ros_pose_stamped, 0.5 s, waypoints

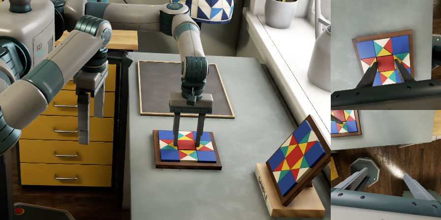R 380 -352 227, 0 0 -100, 0 -100 0, 128. L 611 -53 36, 0 0 -100, -98 -22 0, 60. Camera 706 -1547 967, -10 87 -48, 98 16 8
right_pose: {position: {x: 0.3805, y: -0.3523, z: 0.2272}, orientation: {x: -1.000, y: 0.001, z: 0.001, w: 0.000}}
right_gripper: {position: 0.1280}
left_pose: {position: {x: 0.6114, y: -0.0528, z: 0.0357}, orientation: {x: -0.780, y: 0.625, z: -0.001, w: 0.001}}
left_gripper: {position: 0.0598}

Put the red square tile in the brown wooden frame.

right_pose: {position: {x: 0.3805, y: -0.3524, z: 0.2271}, orientation: {x: -1.000, y: 0.001, z: 0.001, w: 0.000}}
left_pose: {position: {x: 0.6114, y: -0.0523, z: 0.0476}, orientation: {x: -0.780, y: 0.625, z: -0.001, w: 0.001}}
left_gripper: {position: 0.0624}
